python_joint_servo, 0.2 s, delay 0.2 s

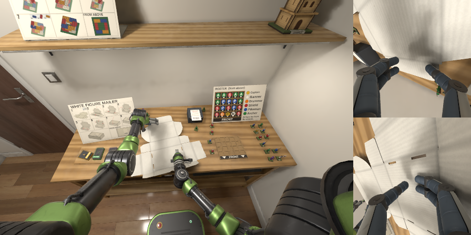R joints -37 -13 95 -71 -37 -100, 486 -48 24, 53 0 -85, -85 -1 -53, 13, tips 0 -16 146, 12 14 146, -12 14 146. L joints -5 37 45 -13 -59 -81, 763 114 66, 33 -51 -79, 25 86 -45, 55, tips 0 37 146, 12 -35 147, -12 -35 147. Torso joints 712. Base. Head -5 50. Camera 110 -8 894, 64 -6 -76, -10 -100 0
right.servo_j([-0.652, -0.233, 1.664, -1.246, -0.649, -1.752])
right.gripper.move(0.013)
right.move_thumb(0.000, -0.016, 0.146)
right.move_index(0.012, 0.014, 0.146)
right.move_middle(-0.012, 0.014, 0.146)
left.servo_j([-0.088, 0.652, 0.783, -0.227, -1.026, -1.414])
left.gripper.move(0.055)
left.move_thumb(0.000, 0.037, 0.146)
left.move_index(0.012, -0.035, 0.147)
left.move_middle(-0.012, -0.035, 0.147)
torso.move(0.712)
base.move(0.000, 0.000, 0.000)
head.move(-0.096, 0.869)

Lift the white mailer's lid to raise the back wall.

right.servo_j([-0.650, -0.230, 1.646, -1.253, -0.643, -1.736])
right.gripper.move(0.031)
right.move_index(0.012, 0.032, 0.150)
right.move_middle(-0.012, 0.033, 0.150)
left.servo_j([-0.117, 0.544, 0.812, -0.312, -0.853, -1.312])
left.gripper.move(0.044)
left.move_thumb(0.000, 0.036, 0.145)
left.move_index(0.012, -0.036, 0.147)
left.move_middle(-0.012, -0.034, 0.147)
